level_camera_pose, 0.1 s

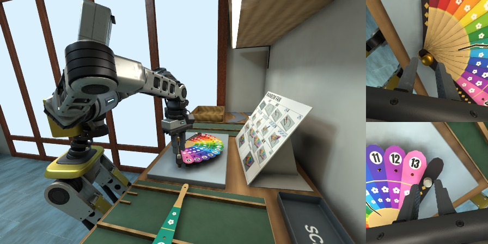R -26 269 580, 0 100 0, -71 0 -70, 25. L -41 267 755, 0 100 0, 65 0 -76, 30. Base. Camera 1186, -1 27 96, 100 4 0
R494567395500600500429500430025 L490567439500600500565500424030 B500500500

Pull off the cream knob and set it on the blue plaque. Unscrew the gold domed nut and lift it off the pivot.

R493571395500600500429500430025 L490571439500600500564500423030
